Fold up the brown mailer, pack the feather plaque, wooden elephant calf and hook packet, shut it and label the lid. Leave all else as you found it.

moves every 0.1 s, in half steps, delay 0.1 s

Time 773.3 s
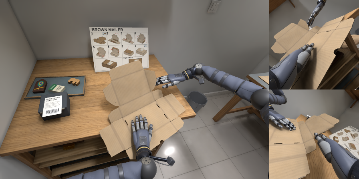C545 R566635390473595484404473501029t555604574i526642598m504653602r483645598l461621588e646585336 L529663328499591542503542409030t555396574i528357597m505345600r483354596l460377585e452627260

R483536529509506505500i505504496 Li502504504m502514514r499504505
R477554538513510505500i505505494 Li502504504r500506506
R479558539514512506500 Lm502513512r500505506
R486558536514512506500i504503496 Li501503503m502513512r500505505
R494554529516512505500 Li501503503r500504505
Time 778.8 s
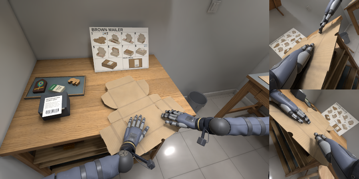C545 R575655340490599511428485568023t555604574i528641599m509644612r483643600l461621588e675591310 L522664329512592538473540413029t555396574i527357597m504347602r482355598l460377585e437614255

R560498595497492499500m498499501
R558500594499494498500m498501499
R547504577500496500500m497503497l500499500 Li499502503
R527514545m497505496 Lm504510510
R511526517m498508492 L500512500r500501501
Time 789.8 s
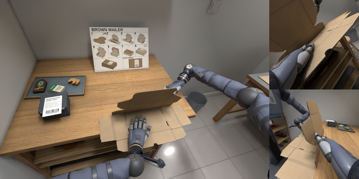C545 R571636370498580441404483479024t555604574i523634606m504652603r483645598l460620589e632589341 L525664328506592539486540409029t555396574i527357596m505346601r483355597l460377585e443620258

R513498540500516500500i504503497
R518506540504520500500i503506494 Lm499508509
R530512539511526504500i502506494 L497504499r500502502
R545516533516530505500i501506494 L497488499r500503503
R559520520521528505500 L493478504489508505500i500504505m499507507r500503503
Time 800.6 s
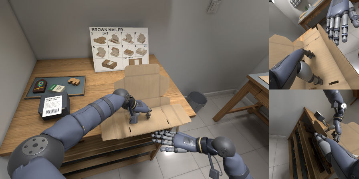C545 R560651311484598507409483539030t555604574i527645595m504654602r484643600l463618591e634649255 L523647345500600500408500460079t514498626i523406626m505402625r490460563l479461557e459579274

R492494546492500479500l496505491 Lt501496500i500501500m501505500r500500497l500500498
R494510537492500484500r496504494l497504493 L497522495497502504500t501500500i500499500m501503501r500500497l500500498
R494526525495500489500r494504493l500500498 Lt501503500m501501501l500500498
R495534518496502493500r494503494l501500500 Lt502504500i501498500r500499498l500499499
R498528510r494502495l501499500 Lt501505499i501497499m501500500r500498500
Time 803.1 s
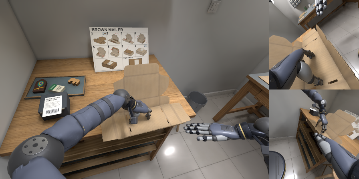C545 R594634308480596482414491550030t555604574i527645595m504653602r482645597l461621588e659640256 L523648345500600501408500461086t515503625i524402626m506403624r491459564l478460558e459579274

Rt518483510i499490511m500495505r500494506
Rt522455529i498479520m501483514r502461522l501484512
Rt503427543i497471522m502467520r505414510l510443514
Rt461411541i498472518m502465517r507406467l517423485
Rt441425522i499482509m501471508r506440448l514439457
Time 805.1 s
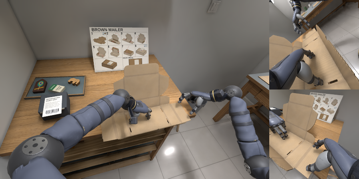C545 R588638369457587475450500587082t515500626i524596626m506597626r490540566l479539560e639631292 L523648345500600501408500461086t515503625i524402626m506403624r491459564l478460558e459579274

R468522567i500503499
R468518536502502499500
R458514510
R454514493
R458510487
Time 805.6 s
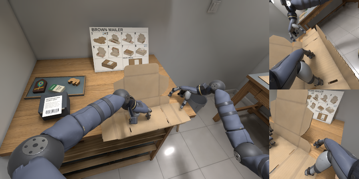C545 R578642378457587476451500587088t515496625i524599625m506599625r490540566l478539560e632628298 L523648345500600501408500461086t515503625i524402626m506403624r491459564l478460558e459579274

R471504478
R489492465502502499500
R500484455504504500500
R499484449508506498500
R490486447511508495500
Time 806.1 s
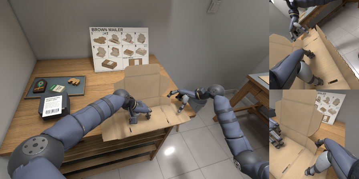C545 R574640367457588481454497589088t515496625i523599625m506599626r490540566l478539560e633635290 L523648345500600501408500461086t515503625i524402626m506403624r491459564l478460558e459579274

R477488449511510495500
R464492453513512494500i501499501
R451498459517514489500i501498501e473528464
R442506468518518487500
R437512482517522485500
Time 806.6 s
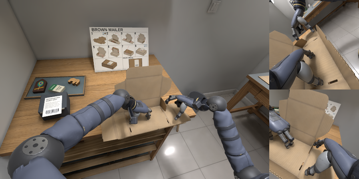C545 R565638356462592497464488593088t515496625i523599626m506599625r490540566l478539560e631641281 L523648345500600501408500461086t515503625i524402626m506403624r491459564l478460558e459579274

R437514495514522488500e469506495
R441516507510516493500i501499500e481496512
R453520517506510495500e489488523
R463520525i501501499e494486525
R478516522e494490519
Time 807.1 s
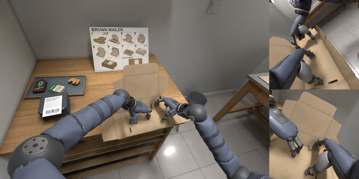C545 R551642357471595513478480595087t515495625i524596626m506599625r490540566l478539560e623642280 L523648345500600501408500461086t515503625i524402626m506402624r491459564l478460558e459579274

R490510512
hold
R499502503i500502500
R509496496
R529486481
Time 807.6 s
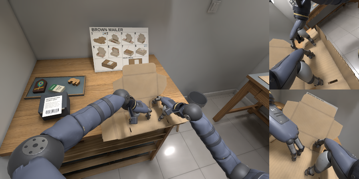C545 R549643358470595512478480595088t515495625i524599625m506599625r490540566l478539560e623641282 L523648345500600501408500461086t515503625i524402626m506402624r491459564l478460558e459579274

R545482478496496502500
R554484487492488506500
R556488501488480508500
R557490512485478510500i500499500
R559494520484480512500
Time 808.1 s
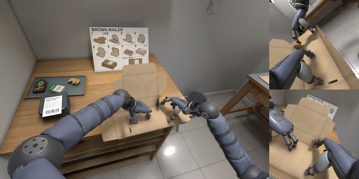C545 R563639355464593501467486593088t515495625i524599625m506599625r490540566l478539560e636639282 L523648345500600501408500461086t515503625i524402626m506402624r491459564l478460558e459579274

R558498523486482512500
R568502516484480508500
R588508501481476507500
R581508496483478506500
R543504497491488504500
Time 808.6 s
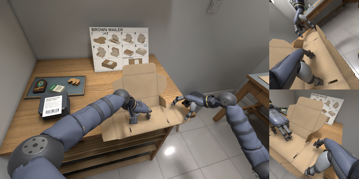C545 R582639357459589481451496587088t515495625i524598625m506599625r490540566l478539560e648634284 L523648345500600501408500461086t515503625i524402626m506403624r491459564l478460558e459579274

hold
hold
hold
hold
hold
R496502502
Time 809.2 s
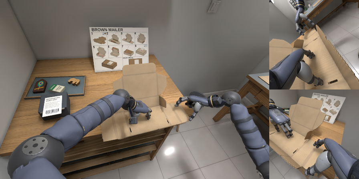C545 R585639356458588478448497585088t515495625i524598625m506599625r490540566l478539560e651632283 L523648345500600501408500461086t515503625i524402626m506403624r491459564l478460558e459579274

hold
hold
hold
R525504492496492502500
R549508478492486502500
R551508459494484501500
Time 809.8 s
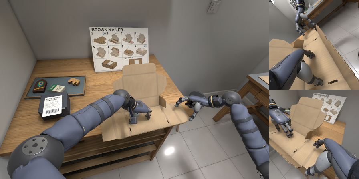C545 R586639355459588476446498584088t515495625i524598625m506599625r490540566l478539560e652632283 L523648345500600501408500461086t515503625i524402626m506402624r491459564l478460558e459579274

R542508441496484502500
R539508416498484501500
R539508403498484501500e544506422
R525508423497488499500
R502508454499492498500
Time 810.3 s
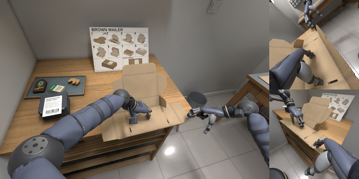C545 R599641336462587468434499575088t515495625i524598625m506599625r490540566l478539560e665632268 L523648345500600501408500461086t515503625i524402626m506402624r491459564l478460558e459579274

R479506475
R463506485498498501500
R456506493
R458502501
R467494519501504497500
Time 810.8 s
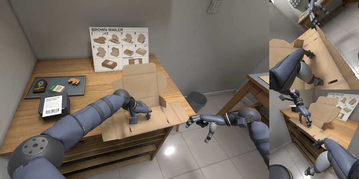C545 R593643328464587466432500573087t515495625i524598625m505597626r490540566l478539560e663634265 L523648345500600501408500461086t515503625i524402626m506403624r491459564l478460558e459579274

R469488531503506496500
R464484536504510494500
R456484533505516491500m503503500
R451484527509520487500i499501500m503502500
R444486518512520483500m501500500e458506536
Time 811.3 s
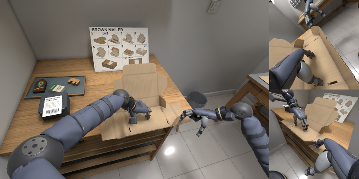C545 R584639335465590474441500581088t515495625i524597625m507599626r490540566l478539560e657634275 L523648345500600501408500461086t515504625i524403626m506403624r491459564l478460558e458579274

R437488504514520475500e448506539
R434492492518520469500m499499500e443504544
R437496480516520470500i501502500
R445502469514520473500
R455508462510516479500
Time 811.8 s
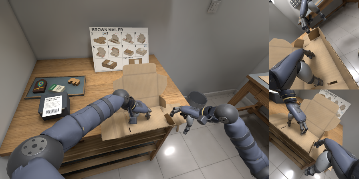C545 R569637335484598491456501590088t515495625i523598626m507599625r490540566l478539560e644635283 L523648345500600501408500461086t515504625i524403626m506403624r491459564l478460558e458579274

R464512460505510488500
R477516462502504495500
R490516467
R497510481i501499500
hold
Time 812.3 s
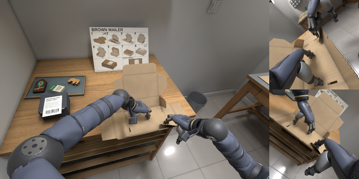C545 R561639323493600498464500593089t515495625i523600625m506599625r490540566l478539560e636639283 L523648345500600501408500461086t515504625i524403626m506403624r491459564l478460558e458579274

hold
R501500506
R506494526
R515486544498498501500i501499500
R524488548496494506500
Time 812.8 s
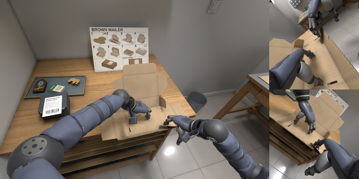C545 R562639325494600498464500593089t515495625i524599625m506599625r490540566l478539560e636638284 L523648345500600501408500461086t515504625i524403626m506403624r491459564l478460558e458579274

R532492542495490512500i500499500
R542496535493486517500i499500500
R547498532491484522500
R551500526489484523500
R550500520488486521500
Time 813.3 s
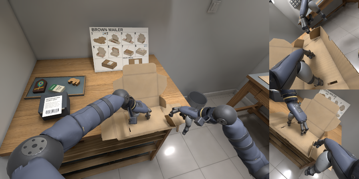C545 R572636336480597489453500588088t515495625i524598625m506599625r490540566l478539560e649634281 L523648345500600501408500461086t515504625i524403626m506403624r491459564l478460558e458579274

R540492518490486516500
R529480519494484510500
R527454531497474504500
R527432542500468500500
R520450531502478499500
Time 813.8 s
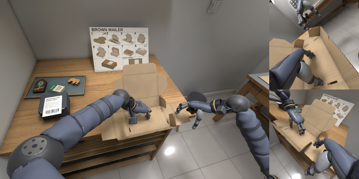C545 R582628342473594478436500577088t515495625i524598625m506599626r490540566l478539560e655627288 L523648345500600501408500461086t515504625i524403626m506403624r491459564l478460558e458579274

R507484510500492500500
hold
hold
hold
hold
R499502503 L493478490
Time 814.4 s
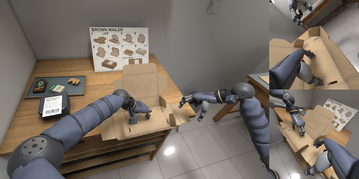C545 R583624344475594477431500573088t515495625i524598625m506599626r490540566l478539560e655625290 L523648345500600501408500461086t515504625i524403626m506403624r491459564l478460558e458579274

R493502504502496499500 L486440485496498504500
R464496504512480492500 L479428488496492500500t500501500i500499500m501499501r500500502l500500501e478452486
R432492507521464483500 L469448486494486496500
R418492509524456481500 L452468488490476494500
R416496510523452484500 L438480488488466488500
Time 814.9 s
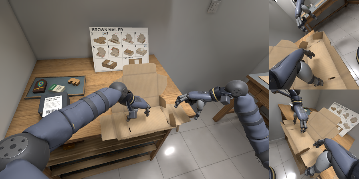C545 R576623346484597481421499562088t515495625i524598625m506599626r490540566l478539560e649623295 L519635342500600497410499455088t515505625i524402626m506401626r491459566l478461559e453571270

R419502513522452485500 L426484485486456485500
R423508511521450488500 L418486483483450484500e452490443
R428518513516448492500 L420490482485448483500e456490442
R435530517509450496500 L427496483487448482500e460494442
R444538518504454498500 L436504483488448479500e465498442
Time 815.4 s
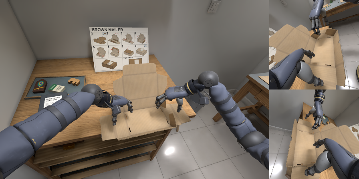C545 R555625350502600498402502518088t515495625i524598625m506599626r490540566l478539560e632616308 L499631337518598488437502423088t515505625i524402626m507401626r491459566l478460559e441569255

R454542516503460501500 L444510485490448480500e469496442
R471548510501472502500 L452516484493448481500e473498446
R485554505501484502500 L457518481492446479500e478498451
R496562502 L460520482494446478500e482490455
R500568500 L465520484495450480500e487492464
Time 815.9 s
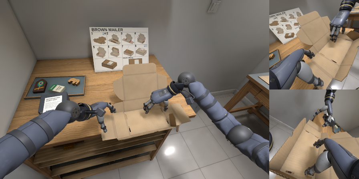C545 R544640353503600500401503486088t515495625i524598625m506599626r490540566l478539560e621617309 L484634332544590496489501401088t515505625i524402626m507401626r491459566l478460559e432567237

R500556500 L479512490496470488500e492492475
R500538500 L494504496
R503526501
hold
Rm499502502
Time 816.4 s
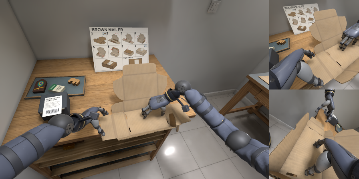C545 R544648353500600501401500486087t515495625i524599625m507597624r490540566l478539560e621621307 L480636330550586504507500400088t515505625i524402626m507401626r491459566l478460559e431567234

Rm499503502
R504522500
hold
Rm499504502 L498504505
L497504508
Rt500499499 L496504506
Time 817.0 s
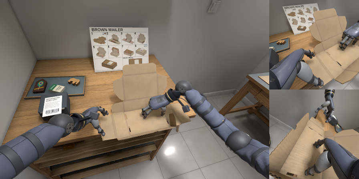C545 R544648353499600501401499486087t515495625i524599625m507597624r490540566l478539560e622621307 L480636330550587503507500400088t515505625i524402626m507401626r491459566l478460559e431567235

R503522501m499504502
hold
Rm499505503
L497504513
Rt500500501 L487516555
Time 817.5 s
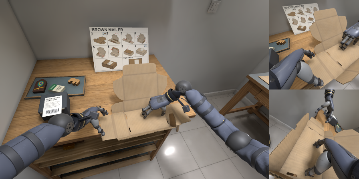C545 R544647353499600501401499486088t515494624i524599625m506597626r490540566l478539560e622621307 L480636331550587504507500400088t515505625i524402626m507401626r491459566l478460559e431567235

Rm499506502 L480530595
Rm499506501 L490530588
Rt500501500 L504524558500498500500
L522518536
L537518526e520498537
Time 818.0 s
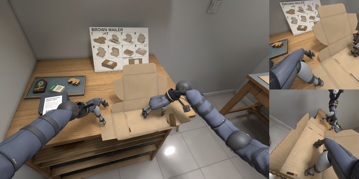C545 R544647353498600501401499486088t515495625i524599625m506598626r490540566l478539560e622621307 L480642349550586503507500400088t515505625i524402626m507401626r491459566l478460559e438575250

R500524500497500490500 L538518519e519492533
R501524502m499507501 L534512510e513486522
L527494491501498502500
Rm498506500 L520482472502498504500
L518482469504496504500
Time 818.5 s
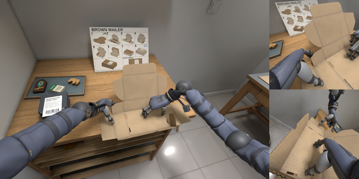C545 R544647353499600501401499486088t515495624i524599625m507598626r490540566l478539560e622621307 L488643349549587505508501400089t515505625i524401626m507401626r491459566l478460559e440571255

L519486475504494504500e507434501
Rm498507501 L522488478503496505500e503462496
L535490476503494505500i500501500e481522476
L543490479504490509500e474560470
L550492489508486516500e490556494
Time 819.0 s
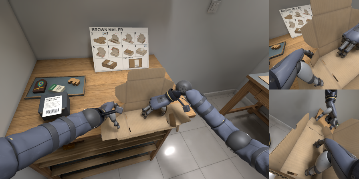C545 R544648353499600501401499486088t515495624i524599625m506598625r490540566l478539560e622621307 L497638340542590512515506401089t515505625i523401625m507401626r491459566l478460559e438565250

L561496501511484522500i502501500e512542525
Re495504503 L567504514511480522500e532534551
L563514525507476519500
L554520533505480515500
L541524538504486512500
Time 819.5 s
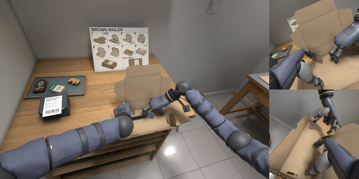C545 R544648353499600501401499486088t515495624i524599625m506599625r490540566l478539560e622621307 L512640344522594525531518407088t515505625i524402625m507401626r491459566l478460559e447574264

Rm498507502 L528526538501492506500
L514526538i501499500
L504520527
hold
Rm499507501 Li499499500
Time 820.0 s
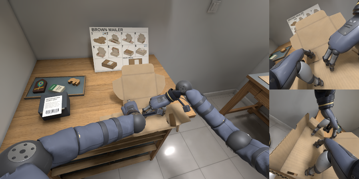C545 R544647353499600501401499485088t515495624i524599625m506598625r490540566l478539560e622621307 L517644351518595526534519408088t515505625i525402626m507402626r491459566l478460559e454578270

Li499500500
L492494488m500499499e489486492
L481480467e472480476
L467476460497506495500e457476459
Rm498507501 L457482468496516488500
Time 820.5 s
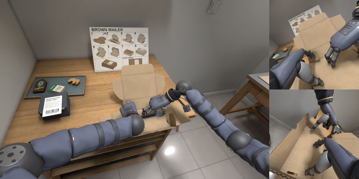C545 R544648353499600501401499486088t515495624i524599625m507599625r490540566l478539560e622621307 L513640345520595526532518407089t515505625i524402626m507401625r491459566l478460559e448575265

L446488477495520485500
L439492485493522481500
L438496488491520482500
Re494498501 L441500489492518484500e473466455
L449506483494516487500e483464466
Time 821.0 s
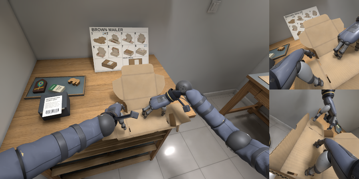C545 R544647353499600501401499486088t515495624i524599625m506599625r490540566l478539560e622621307 L500637339536592516518510402089t515505625i524402626m507401625r491459566l478460559e438570251

L457508477493512490500
L463510471494512492500
L465508470495512494500
L463510469493512495500e495468480
L466510468493512495500e485498465
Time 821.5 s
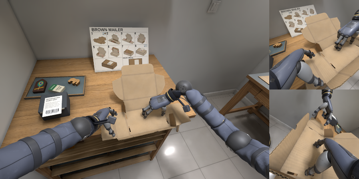C545 R544647353499600501401499486088t515495624i524599625m506599625r490540566l478539560e622621307 L490639330545589507506504400089t515505625i524402626m507401625r491459566l478460559e435560243

L471510463495514494500e475542450
L476510452495516494500e474552437
L485510438496514496500
L499508445498512496500
L502504472
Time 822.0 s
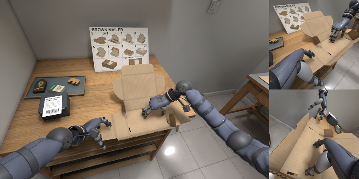C545 R544647353499600501401499486088t515495624i524599625m506599625r490540566l478539560e622620307 L485640314550587497493500400089t515505625i524402626m507401625r491459566l478460559e429568226

hold
hold
hold
hold
L508508454498508501500
L518510406498514501500
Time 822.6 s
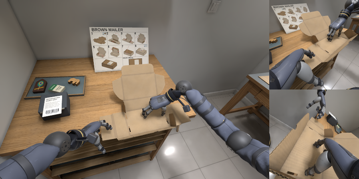C545 R544647353499600501401499486088t515495624i524599625m506599625r490540566l478539560e622620307 L485640313550586496492500400089t515505625i524402626m507401625r491459566l478460559e428568225

L520508419500512500500
L521508456500508500500
L532512489499504498500
L540514505499502498500
L542514513e503506538
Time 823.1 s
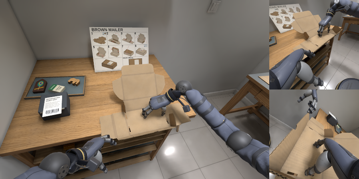C545 R544647353499600501401499486088t515495624i524599625m506599625r490540566l478539560e622620307 L492643297549587492484500401089t515505625i524402626m507401625r491459566l478460559e427570214

Rm498507500 L534508519e503510538
L520494531498498501500e503506530
L509482540500494504500m502498501e503498530
Rm501507501 L511476546500488509500e506494535
L519474548499484512500m502498501
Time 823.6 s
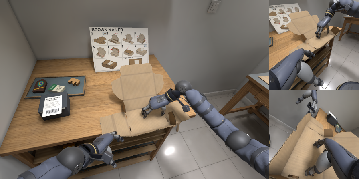C545 R544648353499600501401499486089t515495624i524599625m504599624r490540566l478539560e622621307 L498642302548587494487500401087t515505625i524403626m505402625r491459566l478460559e428571222

L529476546501482515500i500498499m503500500
Rm501506502 L537478544501480520500m501500500
Rt501500500m502505502 L550484538499480530500
L560488531498478537500i500497500m499501500
L565496519497478535500
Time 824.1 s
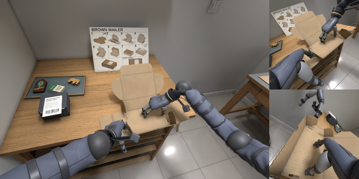C545 R544648354499600502401499486089t515495624i524599625m505599625r490540566l478539560e622621307 L507636314532595500504499400088t515505625i523402625m507401626r491459566l478460559e432570239

Rm502505501 L566504508497480530500i501498500e572486614
L560512495498486523500
Rt500499500 L552518488498490514500
L539522481i501500500
Rt499499500m502504502 L526520480i501501500
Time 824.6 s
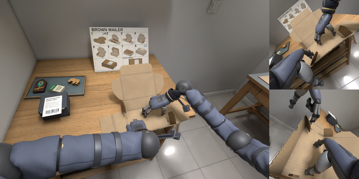C545 R544648354499600501401499486089t515495624i524599625m506600625r490540566l478539560e622621307 L523637315508600502521500402089t515505625i523400625m506402626r491459566l478460559e449569266

L512514488
Rm502504502 Li501502500
Rm502504501
L496500504
Rt500501500 L479490517i500502501
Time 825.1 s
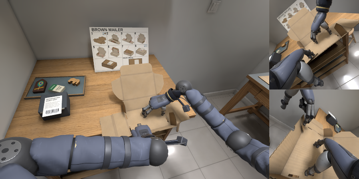C545 R544647354499600502401499487089t515494624i524599625m506599626r490540566l478539560e622621307 L527640312507600502521500402089t515505625i524401625m506402626r491459566l478460559e452571268

Rm502503501 L460480528
L450482525501506493500
L447488515502512486500e445488434
L443494506503516479500i499500500
Rm502502501 L440498501503516474500
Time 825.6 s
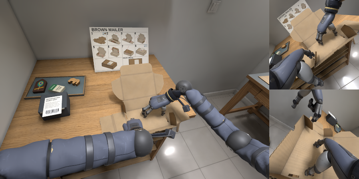C545 R544648354499600501401499487089t515495624i524599625m506600625r490540566l478539560e622621307 L517636316513599502517500401088t515505625i524402626m506402626r491459566l478460559e443568258

L439504490505514473500
L441512480509512478500
L442530468519508493500
Rt501501500 L445548460529502508500
Rm502502502 L451552455533498517500
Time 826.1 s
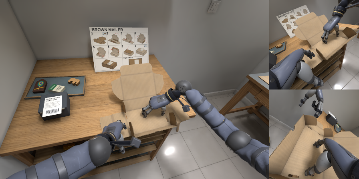C545 R544648354499600501401499487089t515495624i524599625m506599625r490540566l478539560e622621307 L502638312530595508505507400088t515505625i523402626m506402626r491459566l478460559e430573231

L454550456534496519500
L458544465530496516500
L477526480518498509500
Rm502502502 L494508496506500504500
hold
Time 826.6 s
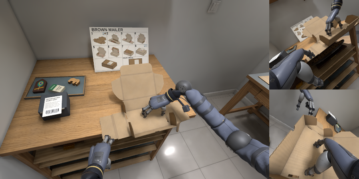C545 R544647354499600502401499487088t515495624i524599625m506599625r490540566l478539560e622621307 L490650302516593534504534406088t515505625i523402626m506402626r491459566l478460559e428583212

Rt499500500
L499510503504496503500t500496500i500503500m500504500
Rm502501501 L506538504514478511500t500489500i500510500m500511500e511542539
L517564503525462519500t500489500i500510500m500511500
L524572504533454522500t500490500i500510500m500511500
